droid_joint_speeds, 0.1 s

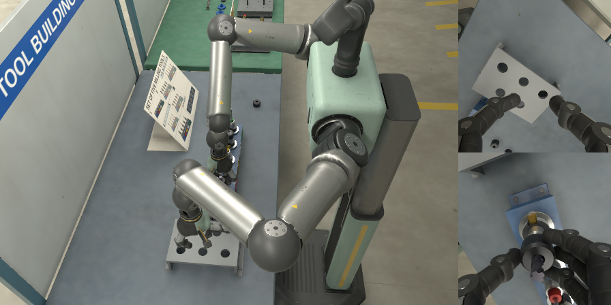R joints 110 -5 -136 106 -39 8 -149, 422 18 164, -1 2 -100, 97 -25 -1, 32, tips 0 -23 144, 23 17 145, 0 27 147, -23 15 144. L joints 121 63 -123 118 -80 10 -7, 452 351 315, 1 0 -100, 85 52 1, 32, tips 0 26 145, 23 -103 129, 0 -24 146, -23 -102 129. Torso joints 895. Base. Camera 259 891 1346, 9 -65 -75, -99 -9 -5

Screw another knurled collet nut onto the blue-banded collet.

[-0.10, -0.03, -0.05, -0.07, 0.03, -0.05, -0.03, 0.86, 0.000, 0.000, 0.000, 0.000, 0.000, 0.000, 0.000, 0.000, 0.000, 0.000, 0.000, 0.000, 0.00, 0.00, 0.00, 0.01, 0.00, 0.00, 0.00, 0.74, 0.000, 0.000, 0.000, 0.000, 0.000, 0.000, 0.000, 0.000, 0.000, 0.000, 0.000, 0.000, 0.000, 0.000, 0.000, 0.00]
